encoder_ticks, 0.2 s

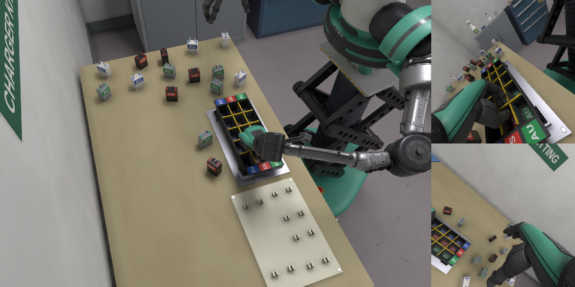R joints 116 52 -73 121 80 -97 67, 451 -128 1132, 0 0 -100, 100 0 0, 96, tips 15 -12 123, 21 106 124, 4 106 125, -13 107 122, -28 104 102. L joints 60 51 -56 91 106 -76 -69, 482 161 844, -2 -9 -100, 13 99 -9, 10, tips 15 -34 124, 23 -58 124, 6 -60 125, -10 -42 57, -22 -41 51. Torso joints 221. Base. Camera 857 701 1751, -24 -54 -80, -92 40 0
3367,2634,1218,3426,2960,940,2812,96,15,-12,123,21,106,124,4,106,125,-13,107,122,-28,104,102,2736,2629,1412,3085,3256,1181,1262,10,15,-34,124,23,-58,124,6,-60,125,-10,-42,57,-22,-41,51,221,0,0,2048

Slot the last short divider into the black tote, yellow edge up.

3367,2635,1219,3426,2961,940,2812,96,15,-12,123,21,106,124,4,106,125,-13,107,122,-28,104,102,2735,2630,1412,3088,3255,1182,1263,16,15,-33,124,23,-67,126,6,-61,125,-10,-41,61,-21,-40,56,221,0,0,2048
